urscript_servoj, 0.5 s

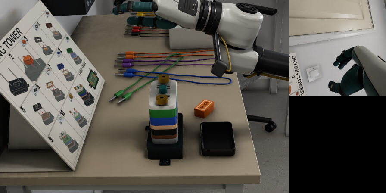R joints 17 11 91 -79 -1 47, 632 -269 1176, 89 -43 -16, 40 54 74, 38, tips 15 21 125, 23 73 126, 6 73 125, -10 40 66, -22 39 60. Torso joints 424. Base. Camera 599 524 1441, 1 -87 -50, -100 3 -8
servoj([0.3045, 0.1966, 1.5930, -1.3826, -0.0217, 0.8117])
rq_move(155)
set_thumb([0.015, 0.021, 0.125])
set_index([0.023, 0.073, 0.126])
set_middle([0.006, 0.073, 0.125])
set_ring([-0.010, 0.040, 0.066])
set_little([-0.022, 0.039, 0.060])
set_torso([0.424])
set_base([0.000, 0.000, 0.0000])

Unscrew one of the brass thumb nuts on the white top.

servoj([0.4297, 0.0166, 1.5066, -1.1165, -0.5456, 0.8801])
set_thumb([0.015, 0.020, 0.125])
set_index([0.023, 0.074, 0.126])
set_little([-0.021, 0.039, 0.060])
set_base([0.000, 0.000, 0.0001])
